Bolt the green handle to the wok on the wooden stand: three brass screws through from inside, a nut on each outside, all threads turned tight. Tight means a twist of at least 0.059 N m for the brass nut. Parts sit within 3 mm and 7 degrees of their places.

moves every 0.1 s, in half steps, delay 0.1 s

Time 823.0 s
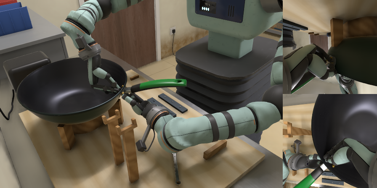C534 R476595400583546468449586492000t510537604i518539604m503539605e459559491 L480598400424446536492453412002t514472590i515451592m505463562e584599380

L503496502496498502500i500505500
L503498502471488518500t501500500i500501500
L503498500444476533500t501496499i501502498m500500499
L501498498431472538500t501492497i501505496m500500497
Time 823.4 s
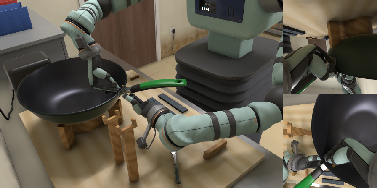C534 R476595400583546468449586492000t510537604i518539604m503539605e459559491 L480598400426445539503439421002t515473590i516455592m505463562e586600380

L501498498426472537500t501489495i502508495e528516509
L503498500426472534500m500500497
L503498500431476531500m500500497
L503496500458486518500t500489495
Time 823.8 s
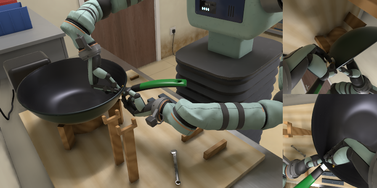C534 R476595400583546468449586492000t510537604i518538604m503539605e459559491 L480598400431453555539412474000t516472591i516455591m505463558e593603382

L502496501487494507500m500500497
L502498501499498502500
hold
Lt500493496i502507496m500500499
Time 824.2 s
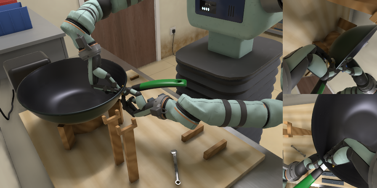C534 R476595400583546468449586492000t510537604i518538604m503539605e459559491 L480598400431454556543412481000t516471591i516455592m505463556e594604382

L503496500t500498499i501502499
Lt500501500i499499500m500500501
Li497498500
L502496501505502496500t500503500i498497500
